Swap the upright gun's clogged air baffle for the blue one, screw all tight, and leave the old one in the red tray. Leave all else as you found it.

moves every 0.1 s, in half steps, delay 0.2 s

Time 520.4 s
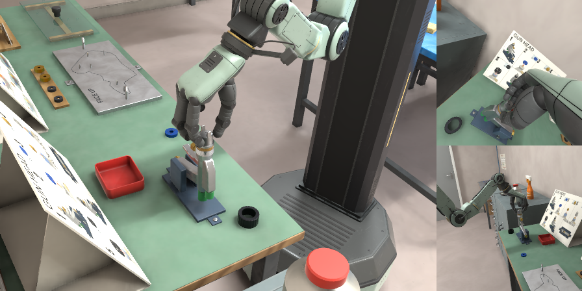C537 R500642446500600500414500448026t520531649i531576650m508576650r487548580e568625527

Rt500503499i500498499m500498499
Rt500508498i499496498m500495498r500500498
Rt501512497i499493498m499492498r500500496
R500494500t501509498i499495499m499494498
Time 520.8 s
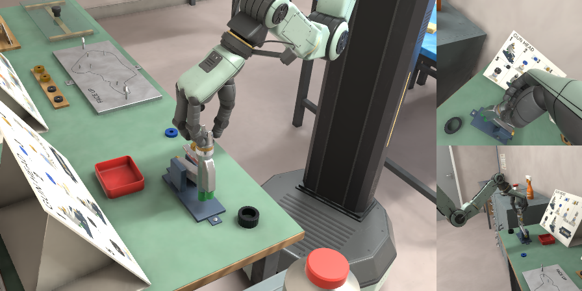C537 R500642446500600500414500448022t520534649i531574650m508575650r487548580e568625527

R500480500r500500496
R500470500499500501500r500500497
R501466501494502505500r500500497
R503472500485502511500r500501497
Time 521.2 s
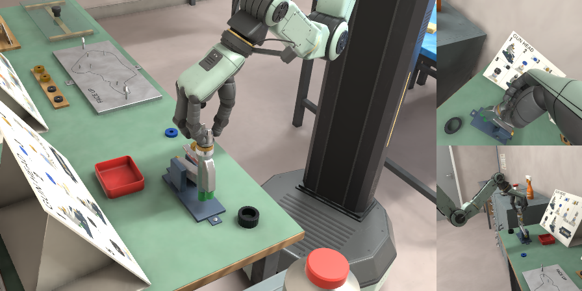C537 R500640446500600500414500448020t520534648i531573650m508574650r487548575e568625526

R504482499478502517500
R506490497475502520500t501510498r500501497
R506496495472502520500r500501497
R505504487469504520500t501512497i499494498m500494497
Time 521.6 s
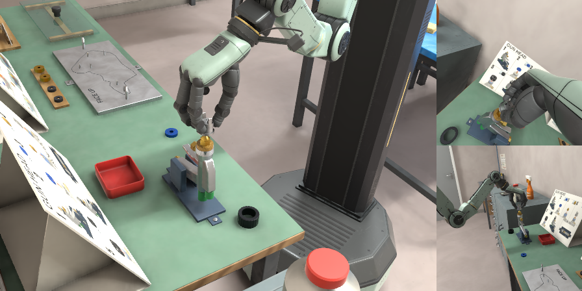C537 R500634445492599490414487450020t520534648i531573650m508574650r487549571e571627530

R507512480469504520500t501513496i499493498m500493497r500501498
R508522473469504520500t501514496r500502499
R506532465468504518500
R508548455471504516500
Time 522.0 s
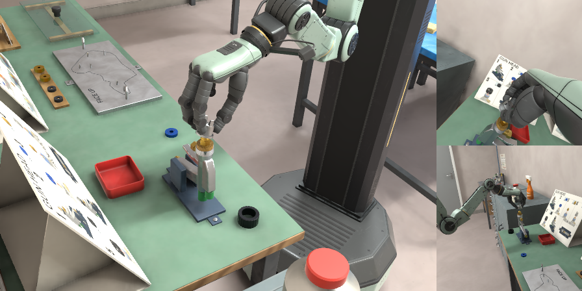C537 R501634442476592469417464457019t520535648i531573650m508574650r487550568e579632540

R510568445475504512500
R508584444486504502500
R505592452499504493500
R502590466512504486500
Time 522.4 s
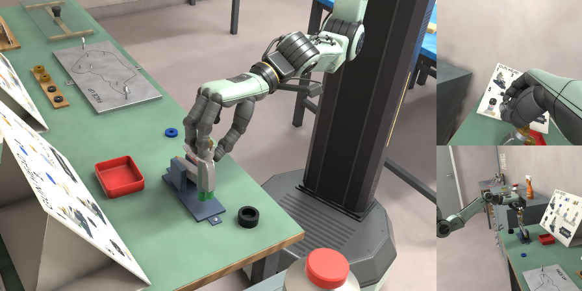C537 R502644431464580452421447469019t520535648i531573650m508574650r487552568e585634545

R500582476522504480500
R498570483527504476500
R496560487528504477500
R496550490529504479500
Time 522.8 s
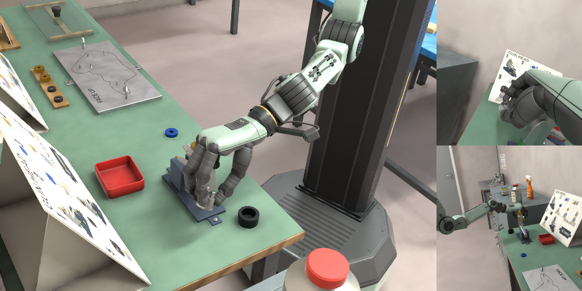C537 R502664423471587459415457469019t520535648i531573650m508574650r487552568e581632537

R496538493529502479500
R497530494529502479500
R499524496528502480500
R499520496523502484500
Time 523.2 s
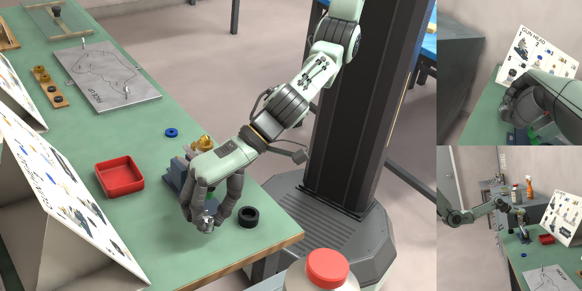C537 R502676422486597480409480464019t520535648i531573650m508574650r487552568e575627525

R497518497519502488500
R499516499513502494500
R499516499506500497500
R500512500t500511497i499494498m500495498
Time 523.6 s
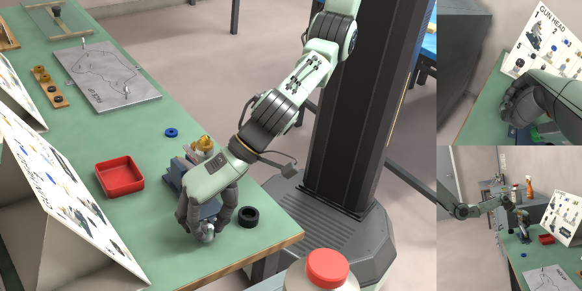C537 R502681422499600498407498464019t520535648i531573650m508574650r487552568e569619514

R500504500t500509498i499495499m500496499
hold
Rm500495498
hold
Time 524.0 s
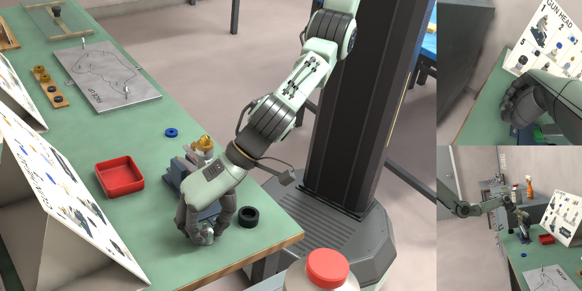C537 R502684422500600500407500464020t519535648i531573650m508574650r487552568e569618513

Rt500505499i499498499m500497499
Rt500501500i500501500m500500501
Rt500499500m500501500
Ri500501500m500501500
R500502500t500499500i500501500m500501500
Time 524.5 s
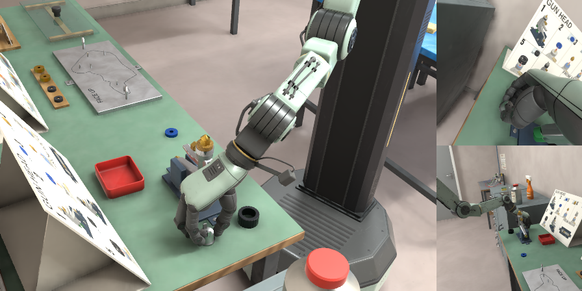C537 R502684422500600500407500464022t519533649i531574650m508575651r487552568e569618513

Ri500501500m500502500
Rt500495500i500505500m500506500r500500501
Rt500492500i500511500m500509500r500498505
R500492500t501494500i500509500r500499506
R500480500t501498500r500499506
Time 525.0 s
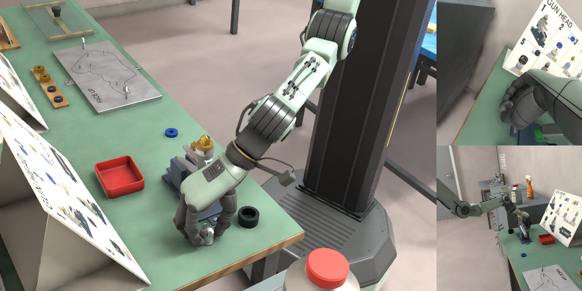C537 R502684422500600500407500464027t519531649i531576650m508578650r487552568e569618513

R500468500499502501500t500501500m500501499r500499506
R501458501494504503500t500502500r500498505
R501458504487506506500r500498504
R501464504480510513500r500499502
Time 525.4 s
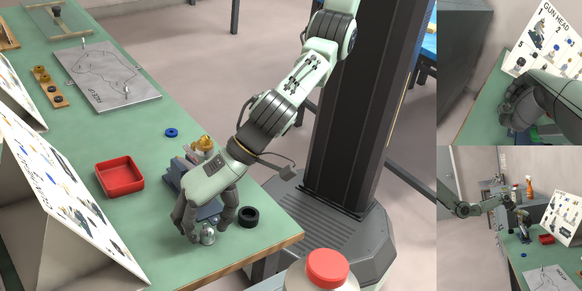C537 R502680422499600500407499464040t519526649i531585650m508585650r487550576e569619513

R504466504474512516500
R505462506471514516500
R502460509471516516500
R502456509470516514500
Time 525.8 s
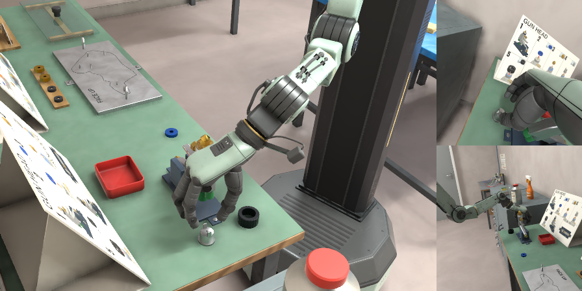C537 R502671422490598485405487472039t520527649i531585650m508585650r487548579e574624520

R502452509470516514500
R502448509471516513500
R502438511471518510500
R501428518470522506500
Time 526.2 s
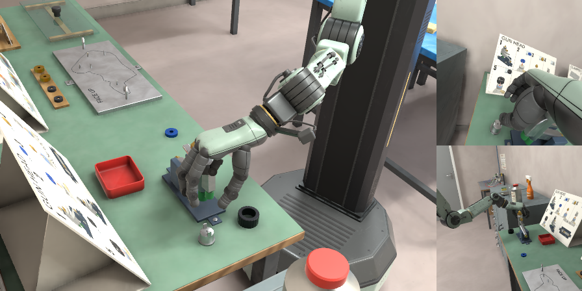C537 R502661423476591466405471488039t520528649i531585650m508585650r487548580e579629528

R499422525477524499500
R496418537488526490500
R494430544498528483500
R492456545509526478500
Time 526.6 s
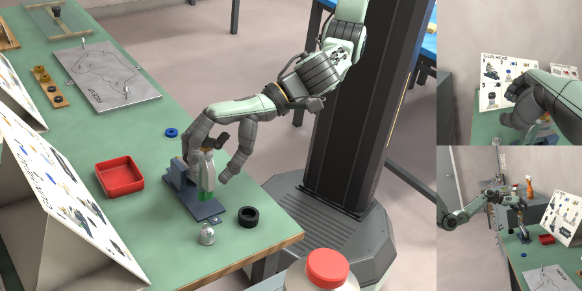C537 R502645426466581453406467510039t520528649i531585650m508585650r487548580e582630532

R492478542518520475500
R490490539521518475500
R491500535522518474500
R493506528525516474500
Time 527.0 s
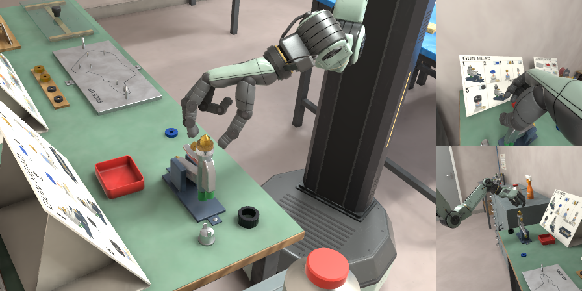C537 R501634437471588462406480527039t520528649i531585650m508585650r487548580e579628526

R493510520527514476500
R494512514527514476500
R494514508528514477500
R494516503526514479500
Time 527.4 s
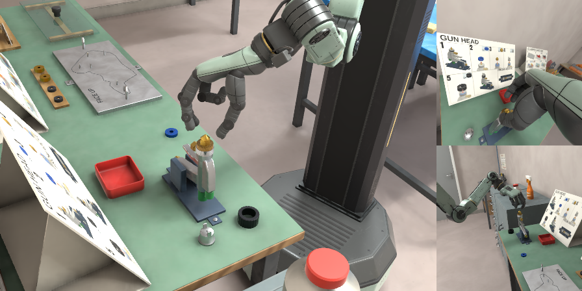C537 R501635444485597480407493536039t520528649i531585650m508585650r487548580e573622517

R496520501521514484500
R499526501509516492500
R500524500503516497500
R500514500500512500500
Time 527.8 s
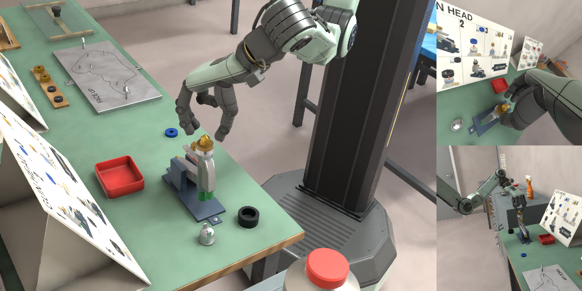C537 R500639446499600499411500546039t520528649i531585650m508585650r487548580e566614507

R501504499500508500500
hold
hold
hold
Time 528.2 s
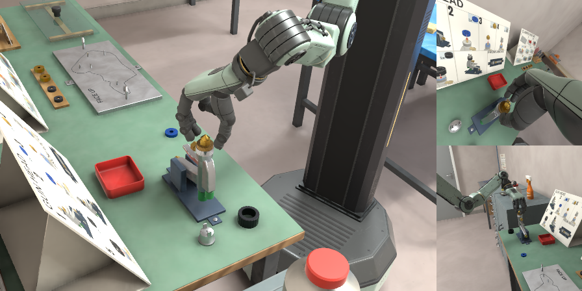C537 R500643446500600500416500554039t520528649i531585650m508585650r487548580e565612506

Rt500503500i500495500m500497500
Rt500505500i500494500m500496500
R499500501500498500500i500494500m500496500
Rt500504500i500494500m500496500
R500500500t500504500i500494500m500496500
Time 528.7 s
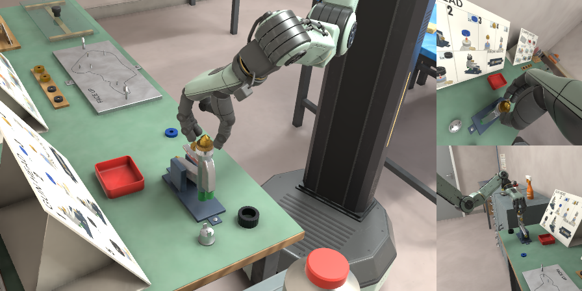C537 R500643446500600500416500554033t520530649i531581650m508583650r487548580e565612505

R501500499499498501500t500504500i500493499m500496500
Rt500504500i500493499m500496500
Rt500504500i500494500m500496500
Rt500504500i499500500m500496500
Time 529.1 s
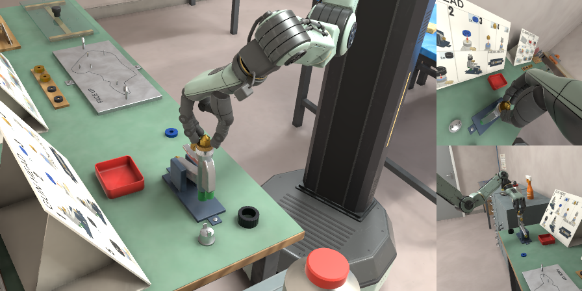C537 R500643446500600500415500553021t520535649i531573650m508578650r487548580e566613506

R500500500500496500500t499504500m500496500
R500500500500478500500t499500500m500495500
R500500500500456500500t500499500m500498500
R500500503500436500500t501507498i500496499m500499499r500500499
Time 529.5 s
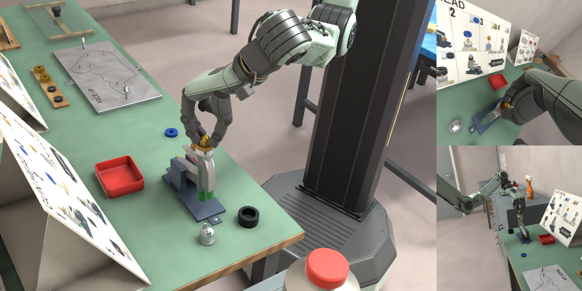C537 R500643446500600500414500552014t520539649i531572650m508573650r487548580e566613506

R501500501500422500500t501514496i499493498m500497498r500500497
R500500500500420500500t501518495i499491497m500494497r500500496
R500500500499420499500t501516495i498490497r500500496
R499500501497420500500r500500497
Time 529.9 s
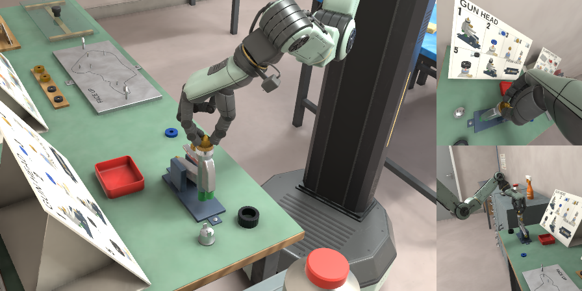C537 R500643446500600501400500508012t520540648i531572650m508571649r487548578e569620516

R499500501497422500500m499494497r500500497
R499500501499424499500r500500497
R497500500500426500500r500501497
R499500501500426500500m500495498r500501497
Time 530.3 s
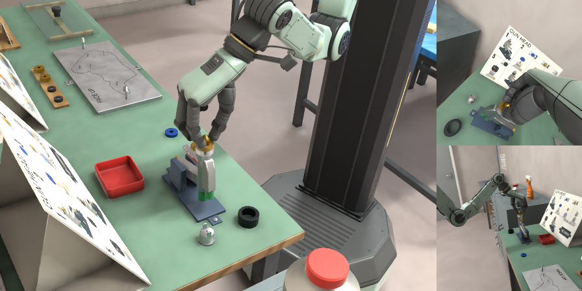C537 R500643446500600501414500449010t520541648i531571650m508570649r487548574e568626527

R499500501499426499500
R499500499499426499500r500501498
R499500499499424499500
R499500499500422497500
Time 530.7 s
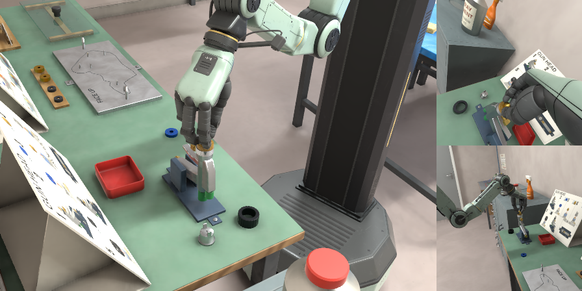C537 R500643446499600501456500410010t520541648i530571650m507570649r487549570e562625530

R499500499500420497500r499502499
R499500499500418497500
R499500499501416499500
R499500499501418499500
